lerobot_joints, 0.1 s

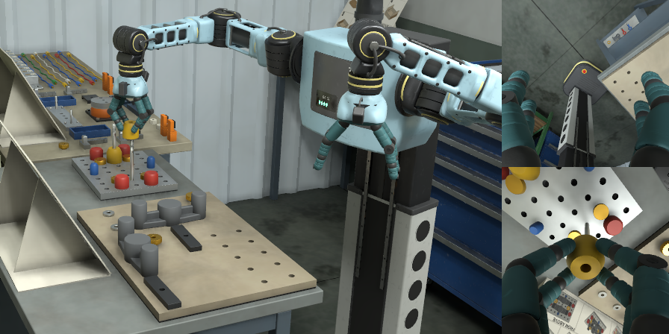R joints 78 103 -78 109 -88 90 67, 346 -508 173, 0 0 -100, -49 87 0, 20, tips 19 -17 130, 19 18 130, -19 19 130, -19 -18 130. L joints 116 66 -91 102 106 -110 164, 433 316 334, 0 0 -100, 57 -82 0, 112, tips 19 66 131, 19 -66 131, -19 -66 131, -19 66 131. Torso joints 754. Base. Camera 1522 1199 831, -64 -68 -35, -74 67 5
{"right_j1.pos": 78.3, "right_j2.pos": 102.9, "right_j3.pos": -78.1, "right_j4.pos": 108.5, "right_j5.pos": -87.6, "right_j6.pos": 89.5, "right_j7.pos": 66.6, "right_grip.pos": 18, "right_thumb_x.pos": 19.0, "right_thumb_y.pos": -17.4, "right_thumb_z.pos": 130.0, "right_index_x.pos": 18.6, "right_index_y.pos": 18.3, "right_index_z.pos": 130.5, "right_middle_x.pos": -18.6, "right_middle_y.pos": 18.8, "right_middle_z.pos": 130.3, "right_ring_x.pos": -18.6, "right_ring_y.pos": -18.2, "right_ring_z.pos": 130.5, "left_j1.pos": 116.1, "left_j2.pos": 65.7, "left_j3.pos": -90.6, "left_j4.pos": 102.1, "left_j5.pos": 106.0, "left_j6.pos": -110.1, "left_j7.pos": 163.7, "left_grip.pos": 100, "left_thumb_x.pos": 18.6, "left_thumb_y.pos": 66.1, "left_thumb_z.pos": 131.0, "left_index_x.pos": 18.6, "left_index_y.pos": -66.1, "left_index_z.pos": 131.0, "left_middle_x.pos": -18.6, "left_middle_y.pos": -66.1, "left_middle_z.pos": 131.0, "left_ring_x.pos": -18.6, "left_ring_y.pos": 66.1, "left_ring_z.pos": 131.0, "t1.pos": 754.4, "forward.pos": 0.0, "left.pos": 0.0, "turn_left.pos": 0.0}

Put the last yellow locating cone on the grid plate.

{"right_j1.pos": 78.0, "right_j2.pos": 103.2, "right_j3.pos": -78.5, "right_j4.pos": 109.1, "right_j5.pos": -87.8, "right_j6.pos": 88.8, "right_j7.pos": 66.9, "right_grip.pos": 4, "right_thumb_x.pos": 18.0, "right_thumb_y.pos": -5.4, "right_thumb_z.pos": 126.0, "right_index_x.pos": 19.6, "right_index_y.pos": -3.6, "right_index_z.pos": 120.6, "right_middle_x.pos": -17.6, "right_middle_y.pos": -3.1, "right_middle_z.pos": 120.4, "right_ring_x.pos": -17.6, "right_ring_y.pos": 3.8, "right_ring_z.pos": 120.5, "left_j1.pos": 116.1, "left_j2.pos": 65.8, "left_j3.pos": -90.6, "left_j4.pos": 102.1, "left_j5.pos": 106.0, "left_j6.pos": -110.1, "left_j7.pos": 163.7, "left_grip.pos": 100, "left_thumb_x.pos": 18.6, "left_thumb_y.pos": 66.1, "left_thumb_z.pos": 131.0, "left_index_x.pos": 18.6, "left_index_y.pos": -66.1, "left_index_z.pos": 131.0, "left_middle_x.pos": -18.6, "left_middle_y.pos": -66.1, "left_middle_z.pos": 131.0, "left_ring_x.pos": -18.6, "left_ring_y.pos": 66.1, "left_ring_z.pos": 131.0, "t1.pos": 754.4, "forward.pos": -0.1, "left.pos": 0.1, "turn_left.pos": 0.0}
